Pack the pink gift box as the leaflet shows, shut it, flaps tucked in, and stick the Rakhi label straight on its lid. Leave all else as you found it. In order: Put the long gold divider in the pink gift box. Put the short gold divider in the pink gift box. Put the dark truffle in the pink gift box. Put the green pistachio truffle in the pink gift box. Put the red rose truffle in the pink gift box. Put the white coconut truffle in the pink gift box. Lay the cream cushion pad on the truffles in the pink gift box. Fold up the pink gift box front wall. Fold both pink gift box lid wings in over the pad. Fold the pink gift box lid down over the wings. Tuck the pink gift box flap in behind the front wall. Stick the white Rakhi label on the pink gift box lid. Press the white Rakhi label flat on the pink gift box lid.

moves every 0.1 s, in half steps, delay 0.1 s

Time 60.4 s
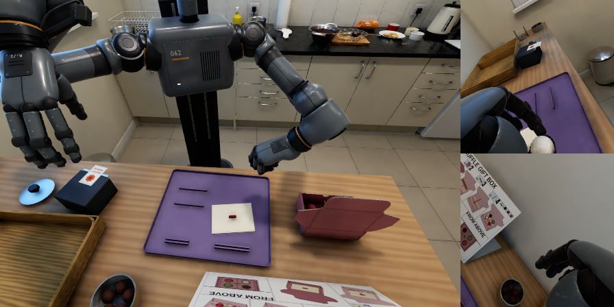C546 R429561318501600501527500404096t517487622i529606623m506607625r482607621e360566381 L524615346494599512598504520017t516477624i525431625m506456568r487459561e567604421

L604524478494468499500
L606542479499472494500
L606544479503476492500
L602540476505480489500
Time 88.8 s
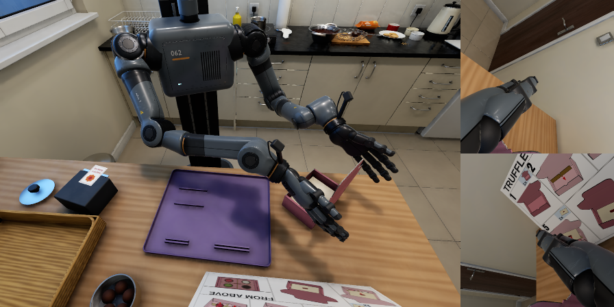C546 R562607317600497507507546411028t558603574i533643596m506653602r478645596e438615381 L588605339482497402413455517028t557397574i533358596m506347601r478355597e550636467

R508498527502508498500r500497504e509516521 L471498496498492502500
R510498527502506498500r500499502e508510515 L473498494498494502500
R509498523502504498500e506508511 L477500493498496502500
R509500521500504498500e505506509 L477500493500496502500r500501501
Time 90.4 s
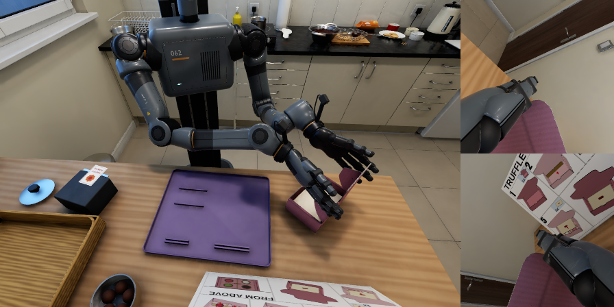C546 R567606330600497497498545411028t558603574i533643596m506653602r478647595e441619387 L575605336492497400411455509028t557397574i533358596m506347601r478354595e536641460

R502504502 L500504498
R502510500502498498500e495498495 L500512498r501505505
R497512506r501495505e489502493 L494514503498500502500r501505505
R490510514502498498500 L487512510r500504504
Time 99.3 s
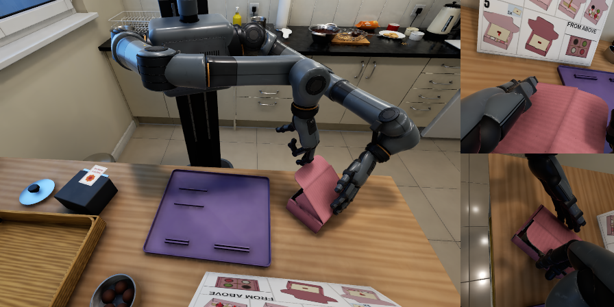C546 R545612363467587537558550436096t517487622i529606623m506602626r487540567e456556372 L573629348426558534512461591030t558397574i533358596m506344598r478354595e582596438

Rm500514496 Lm500507508r500503503
Rm500514496 Lm500507508
Lm500508509r500503504
Rm500513496 Lr500504504
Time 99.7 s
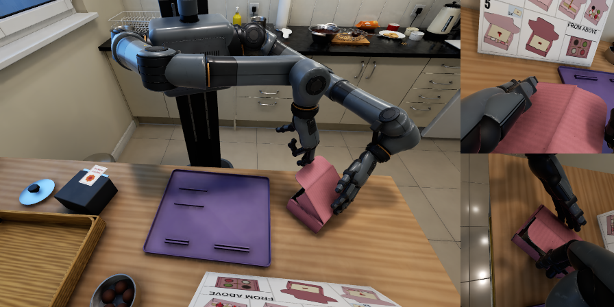C546 R545613363467587537558550436096t517487622i529606623m506607624r487540567e456556372 L573629347426558534511461592029t558397574i533358596m506345599r478355596e582596438

Lm500508509r500503504
Rm500505499 Lm500508508
Rm500502500 Lm500507507r500501501
Rm500500501 Lr500501501
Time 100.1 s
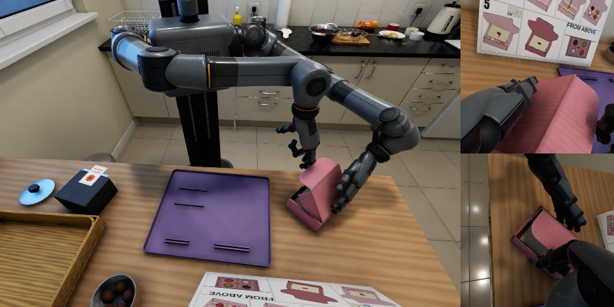C546 R545613362466587537558550436096t517487622i529606623m506615622r487540567e456557372 L573629347426558534512462592028t558397574i533358596m506348603r478357599e582596438

Rm500498500 Lr500499498
Rm500497500 Lm500505505r500498497
Rm500497500
Rm500497501 Lm500504504
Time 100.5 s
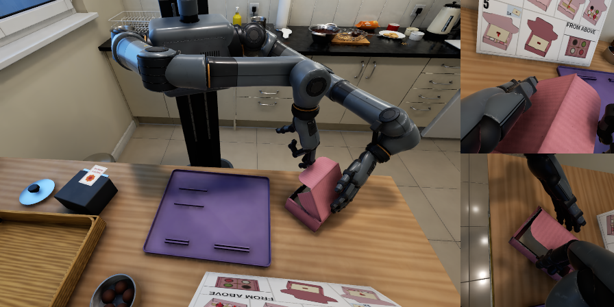C546 R545613362467587537558550436096t517487622i529606623m506611623r487540567e456557372 L573629348426558534512462592027t558397574i533358596m506349603r478357598e582596438

Rm500497501
hold
Rm500499500 Lm500503504
hold
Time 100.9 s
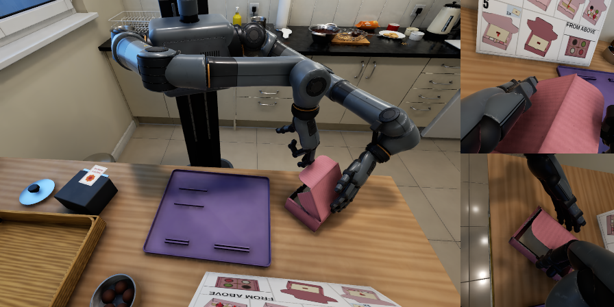C546 R545613362467587537558550436096t517487622i529606623m506607624r487540567e456557372 L573629348426557534512462592027t558397574i533358596m506349603r478356597e582596438

Lm500502503
Lm500503503
Lm500504504
hold
R500496500 Lm500502502
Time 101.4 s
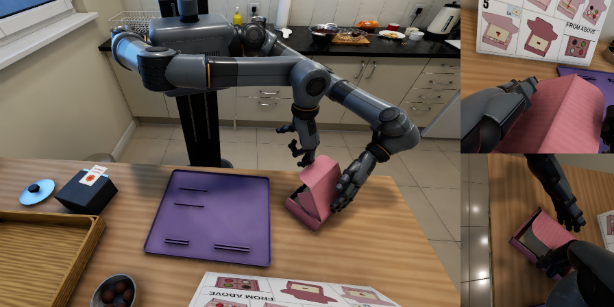C546 R545613362467587537558550436096t517487622i529606623m506607624r487540567e456557372 L573629348426557534512462592027t558397574i533358596m506349603r478356597e582596438

R500486500m500501500
R498478500500502500500 Lm500502501
R498476500 Lm500501501
R498480500 Lm500501501
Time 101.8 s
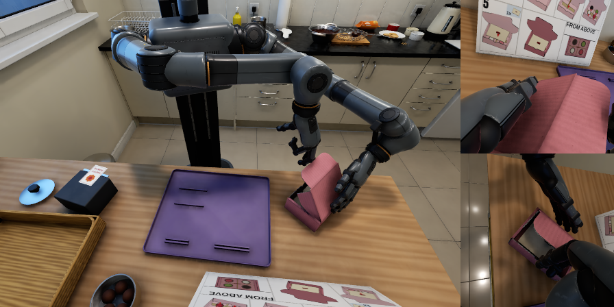C546 R545610362467587537558550435096t517487622i529606623m506607624r487540567e456555372 L573629348426557534512462592027t558397574i533358596m506348603r478356597e582596438

R500490500
Lm500501501
hold
hold
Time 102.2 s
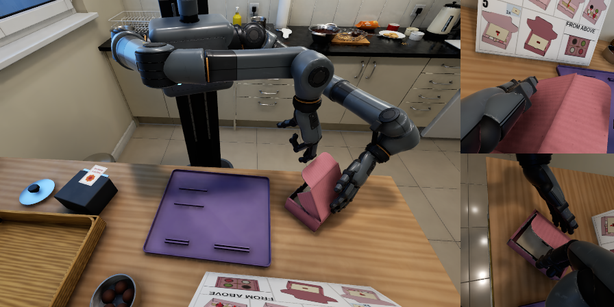C546 R545607362467587537558550435096t517487622i529606623m506607625r487540567e456554372 L573629348426557534513461591028t558397574i533358596m506348602r478356597e582596438

R505490493
R512480486
R516482484 Lm500501501
R514492486
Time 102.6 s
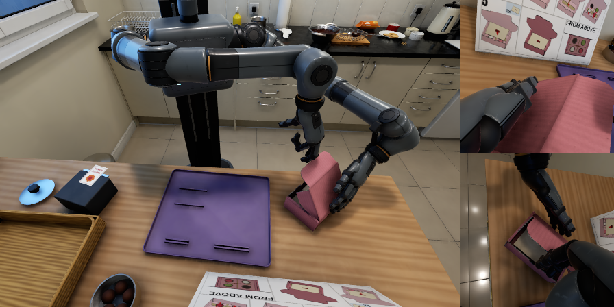C546 R546605361467586538558550435096t517487622i529606623m506607625r487540567e458554374 L573630348426557535513461591028t558397574i533358596m506348602r478356597e582596438

R507506491 Lm500499500
R500520498500500502500m500501500
R496528503
R495530505 Lm500501500
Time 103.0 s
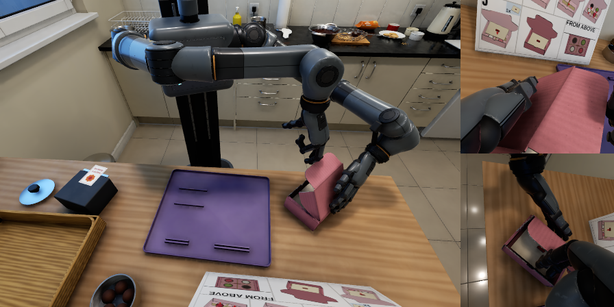C546 R548605359467586537557550435096t517487622i529606623m506606625r487540567e461555376 L573629348426557535513461591028t558397574i533358596m506346601r478356597e582596437

R495532505
R496532503500500498500 Lm500501501
R498532500497500496500m500501499
R500534498495500495500e486506490 Lm500499498
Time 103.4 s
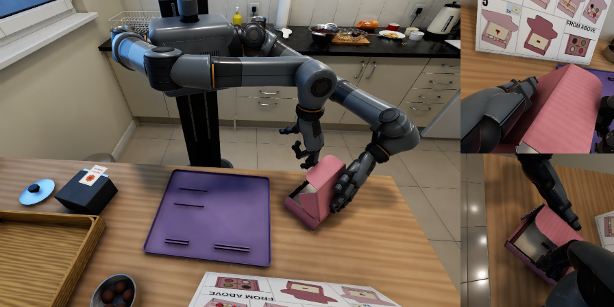C546 R547613360467587537557550435096t517487622i529606623m506606625r487540567e459558374 L573629348426557535513461591028t558397574i533358596m506348603r478356597e582596437

R500534498493500493500m500502499
R502530498491500491500
R502528498491500491500 Lm500499497
R502528498488500489500 Lm500499497
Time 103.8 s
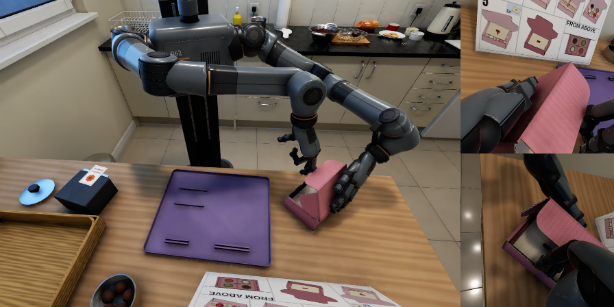C546 R547620359471590532560543432096t517487622i529606623m506607624r487540567e455559371 L573629348426557535513461591028t558397574i533358596m506348603r478356597e582596438

R502528498486500488500 Lm500499496
R502524498486500488500 Lm500498496
R502522498486500488500 Lm500497494
R502520498488500488500 Lm500499500
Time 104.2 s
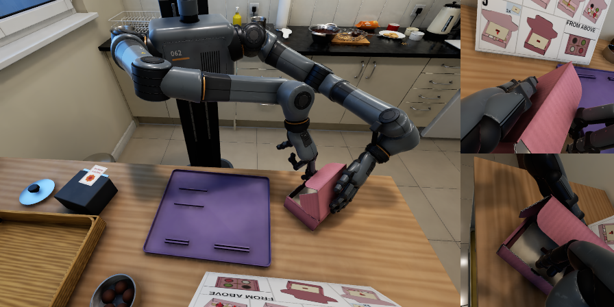C546 R548625359478595524563532429096t517487622i529606623m506608624r487540567e451561368 L573629348426557535513461591028t558397574i533358596m506347602r478356597e582596438

R500512498493500493500m500500501 L500500500i500501501m500501503
Rm500499501 Lm500502504
Lm500502502
R500500502m500499500 Li500501501m500499499
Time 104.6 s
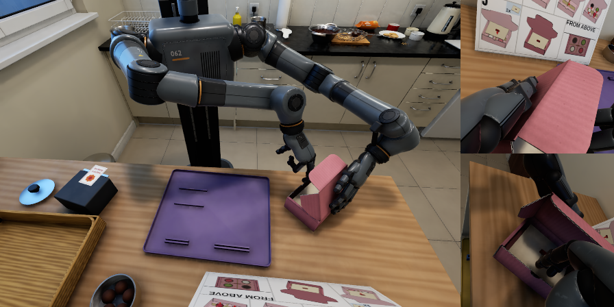C546 R548629358485597516565522427096t517487622i529606623m506608625r487540567e449562367 L573630348426557535513460591029t558397574i533358596m506346601r478356597e582596437

Li500499500m500499499
Lm500501500
hold
Lm500501500
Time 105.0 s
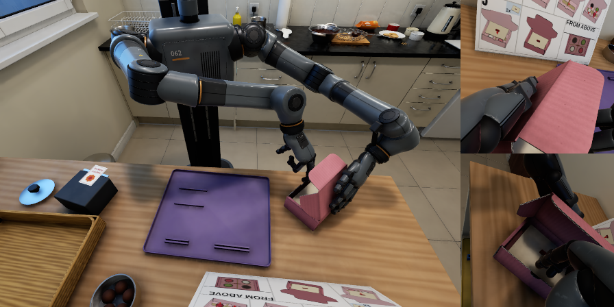C546 R548629358485597517565523427096t517487622i529606623m506607625r487540567e449562367 L573630348426557535513460591029t558397574i533357596m506346601r478356597e582596437

Li500499498m500500501
Lm500500501
Li500500499
Li500501501
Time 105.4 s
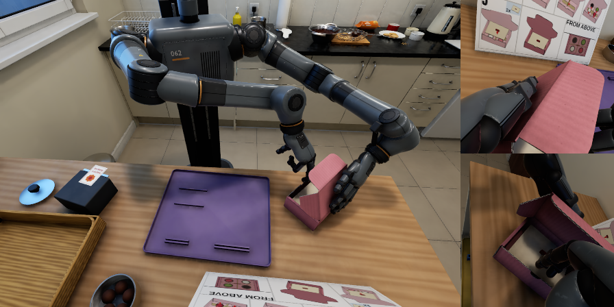C546 R548629358485597517565523427096t517487622i529606623m506607625r487540567e449562367 L573630348426557535513460591029t558397574i533357596m506346601r478356597e582596437

R493500507
R480500519
R466498529495500495500
R448496535484502486500e442478476
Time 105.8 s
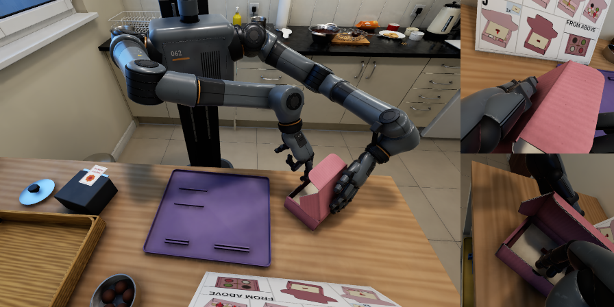C546 R547629360485597517565522427096t517487622i529606623m506607625r487540567e447562366 L573630348426557535513460591028t558397574i533357596m506347601r478356597e582596437

R438494533479502481500
R443494528479502481500
R462498519486502488500 Lm500499499
R485500510495500495500
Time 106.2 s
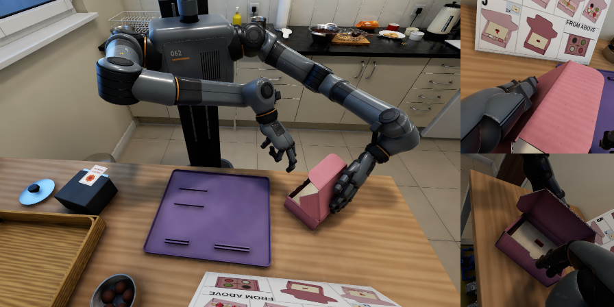C546 R535628366498600502565503424096t517487622i529606623m506607625r487540567e434558361 L572629348426557535513460591028t558397574i533357596m506347601r478356597e582596437

Lm500501500
Lm500501500
Lm500501500
Rt503502501i500502499
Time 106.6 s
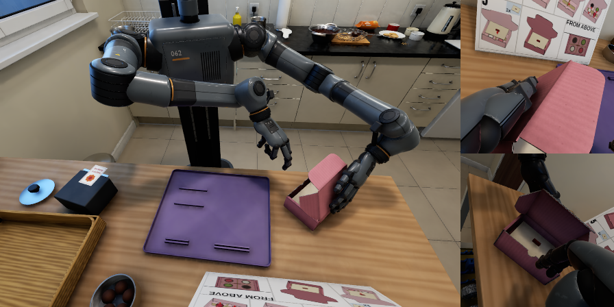C546 R534628368500600500565500424096t517487622i529606623m506607625r487540567e432559360 L573630348426557535513460591028t558397574i533357596m506347601r478356597e582596437

Rt529520503i501511495m500507499r500500505
Rt554550492i502521488m500522494r500506529
Rt556577473i503527481m500536484r497544552
Rt524589455i503523481m500535480r492595531
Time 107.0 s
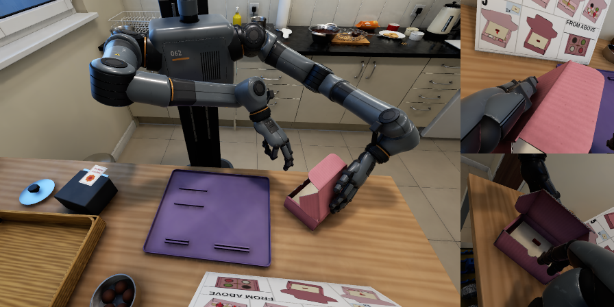C546 R534628368500600500565500424096t534496624i530613621m506611624r487540570e432559360 L573629348426557535513460591028t558397574i533357596m506347601r478356597e582596437

R498500500t491570459m500519487r491597499
Ri501508492m500508493
Ri501505495m500505496
Rt495505498
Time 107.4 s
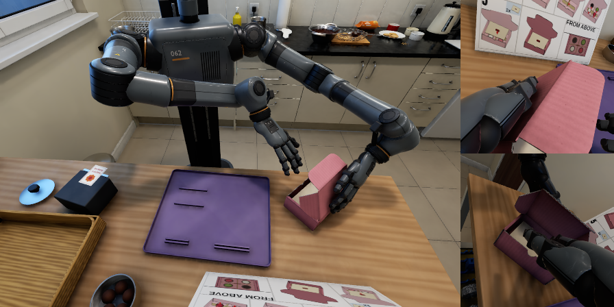C546 R533628368500600500565500424031t568597576i533640600m506648606r479639602e432559360 L573630348426557535513460591028t558397574i533357596m506347601r478356597e582596437

R494498497500502498500t496503499m500502498 L503496495
R478492489501504496500t495503499m500501498r500501499 L512486486
R462486475509506489500m500500499 L516480484498492500500
R450480457515510476500m500499500 L513482490496476503500
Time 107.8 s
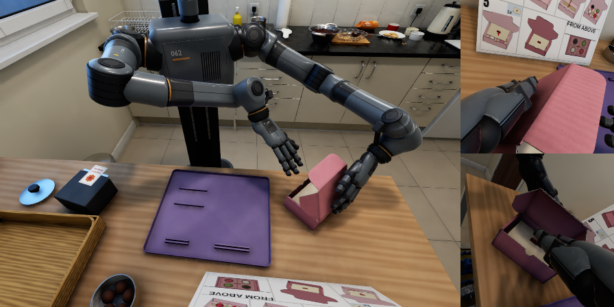C546 R532627367501600500564499423028t561602574i533643596m506651604r478644597e429559360 L574628347426557535513460591028t557397574i533357596m506347601r478356597e581595435

R454478444522514467500e392520491 L512484498492462503500
R474480441527516460500m500499500e409530500 L510480503488454504500
R498486444528518456500m500505494e430544504 L509478505487450506500
R515492445528518456500 L506480503487448508500
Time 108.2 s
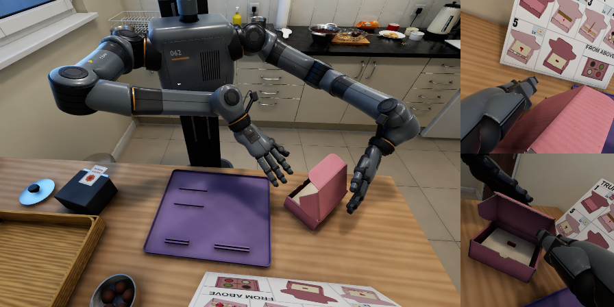C546 R524622356526596514556497417025t558603574i533643596m506647608r478644597e408563358 L576624344419557512490466593028t558397574i533357596m506347601r478356597e584596447

R524494442528518456500 L506480501487448510500
R529494444526520456500 L502480502488450512500
R531492449526520458500m500499500 L500482502488454512500
R536490453528522458500 L501484504488458512500
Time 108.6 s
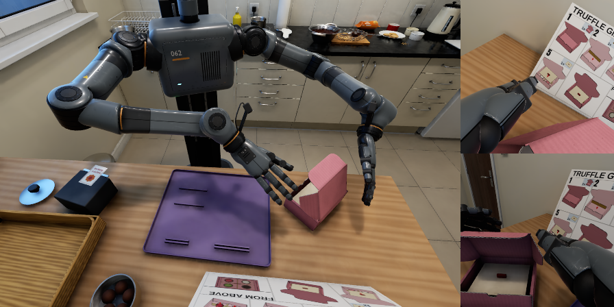C546 R529620344558577526543499410027t558603574i533643596m506650605r478644597e401577359 L578619344418551474456473586028t558397574i533357596m506347601r478356597e586596466

R540490456528524458500m500503495 L503486504488464512500
R543488458528524458500 L502488502489470510500
R541486460529526460500e539588531 L500490502489474510500
R541482464529528462500e548586538 L498492502491476511500
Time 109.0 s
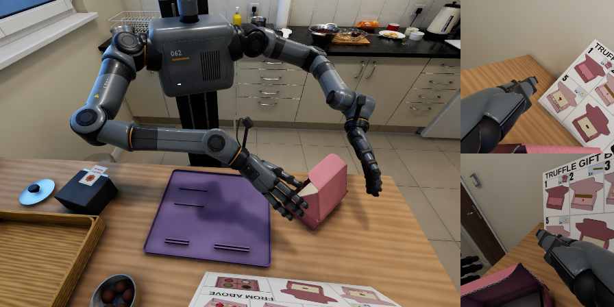C546 R538617333582549528528508404026t558603574i533643596m506649607r478644597e404595364 L578616343426541447436476573028t558397574i533357596m506347601r478356597e586594477

R542478470529530464500e559584546 L498492502491476511500
R541476476532532465500 L499490504491476509500
R542476482532532467500m500499500 L501490504489476512500
R541476490532532469500m500503496 L501490504490472514500
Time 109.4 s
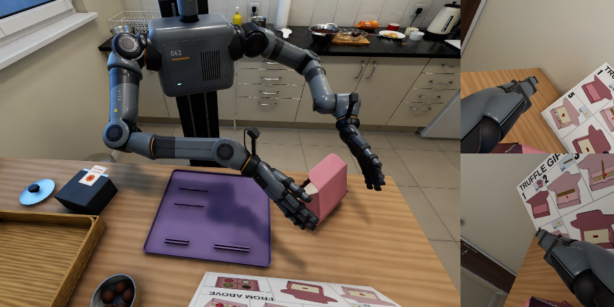C546 R547612326597519516511525404027t558603574i533643596m506650606r478644597e416612373 L578613343434532432425476561028t558397574i533357596m506347601r478356597e582602482

R540478500529528474500 L501488504488470514500
R536486511521522479500 L501486504486466516500
R524494513512514486500 L501486504486464518500e416588479
R511496509 L503484506487462520500e409580472
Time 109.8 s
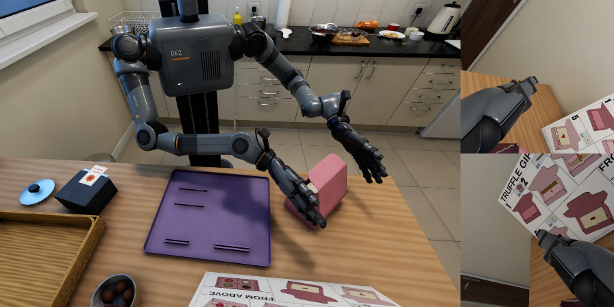C546 R555607324600500500500542409026t558603574i533643596m506649606r478644597e432622385 L579611344447520418416473548028t558397574i533357596m506347601r478356597e568621481

L501484504485460522500e398576462
R500498500500502500500 L500488502485460522500e392564452
L498490500487464520500e402548451
R500500502 L496494499490472516500e426530458
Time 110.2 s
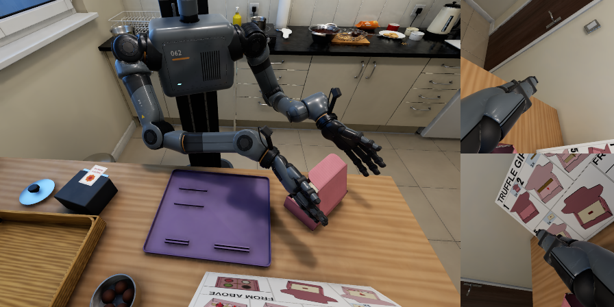C546 R557607325600496496498545411027t558603574i533643596m506650606r478644597e435623388 L581607345471504404411463525028t558397574i533357596m506347601r478356597e546637474

Rm500499500 L495498497495482511500
Rm500503496
Rm500504495
L500502500500500500500
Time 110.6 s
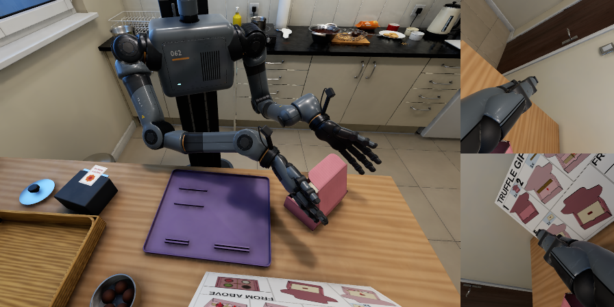C546 R557607325600496495497545411026t558603574i533643596m506648608r478644597e435623388 L581605345489496401412455511028t558397574i533357596m506347601r478356597e536641467

hold
hold
R507500507 L491500493
R516498516m500499500e511498505 L482500486
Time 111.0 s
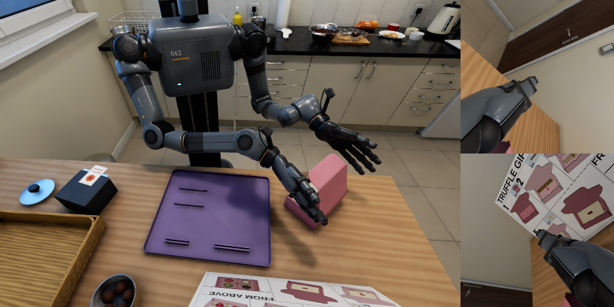C546 R557607325600496495497545411027t558603574i533643596m506650606r478644597e435623388 L581606345489496401412455511028t558397574i533357596m506347601r478356597e536641467

R517500518m500503496e513498504 L480498485
R514500514m500504495e511498505 L482498486
R514500512e510498501 L484500488e501500494
R514498512e508494497 L486500490e508498497
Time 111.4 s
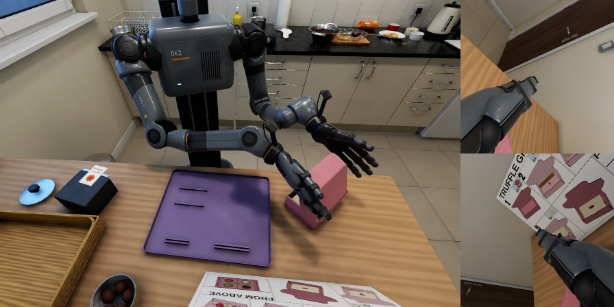C546 R561607329600496495497545411026t558603574i533643596m506649607r478644597e437623389 L577606342489497401412455511028t558397574i533357596m506347601r478356597e533642465

R514500512e505494493 L488500489e503500495
R514500512e505492493 L486500488r500501501e499500492
R512500511m500499500e505492493 L486500488e501500494
R512500511m500503496e505492493 L486498488r500501502e505498495
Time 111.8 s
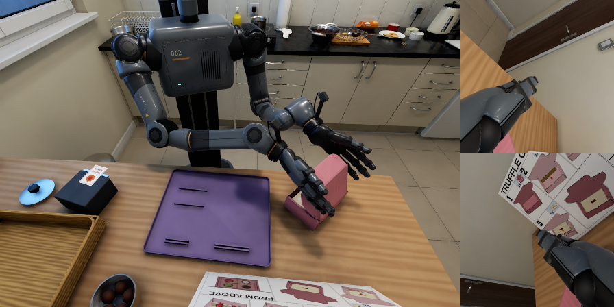C546 R564607331600496495497545411027t558603574i533643596m506650606r478644597e438622388 L575606340490497401411455511028t558397574i533357596m506347601r478356597e534642463

R509500507e504496497
R505500503r500499501e502500500 Lr500500501
L498500498498502500500
Rr500498503 Lr500501501
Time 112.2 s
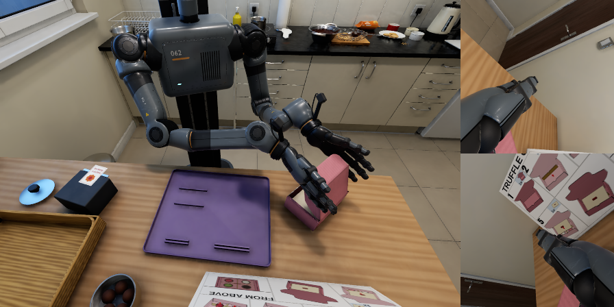C546 R565607333600497495497545411026t558603574i533643596m506649606r478645595e439621387 L573606338490497401411455511028t558397574i533357596m506347601r478355596e535642463

Lr500501501
R501500504 L498500498
R497506506499500496500 L494506503498500500500r500502502
R493514511497500494500r500497504 L489514510496500499500r500503503
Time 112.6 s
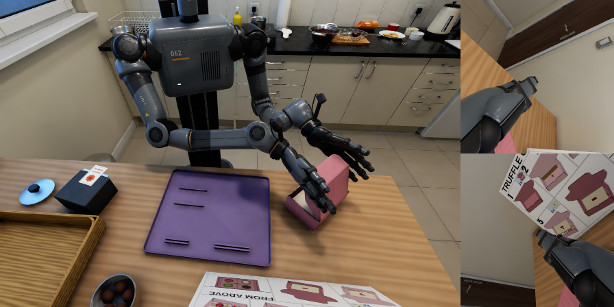C546 R565607332600497495497545411027t558603574i533643596m506650606r478646596e439621387 L573606338489497401411455511028t558397574i533357596m506347601r478354595e535642463

R490516516497500494500 L486516514494500499500r500503504e483502527
R489514520497498494500 L486516516494502499500r500503504e490500532
R489514520497496494500r501495505 L486514516494504499500e488500532
R489514520497496492500e487524526 L484514516494504499500r500503503e484502530
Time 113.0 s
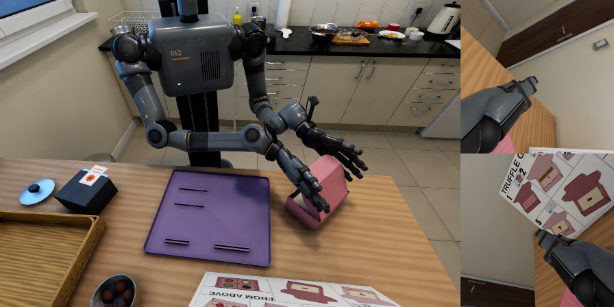C546 R562611336600494495498541409027t558603574i533643596m506650606r478645597e436625391 L570609342489494401410458513028t558397574i533357596m506347601r478355596e533642468

R488512518497494492500e490526532 L484514516494504499500e484502530
R488512516497492494500r500499500e490524530 L486514516494506499500r500503503
R486514516497492494500r500500499e487520526 L486516516494508499500
R486516516499494494500e487518526 L488518516494508499500
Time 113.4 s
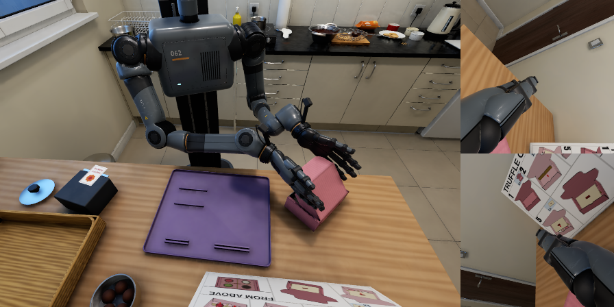C546 R559613339600491499502538408027t558603574i533643596m506650606r478642599e433629396 L568612345486491401409461517028t558397574i533357596m506347601r478356597e530642475

R486518514499494494500e490518528 L488518516494506499500r500502503
R488520512497494494500r500501500e492516527 L490520514494506499500e494496527
R489520510m500499500r500501500e493514523 L491520509e495496521
R493520507r500500501e497510519 L493520507r500502502e488500514
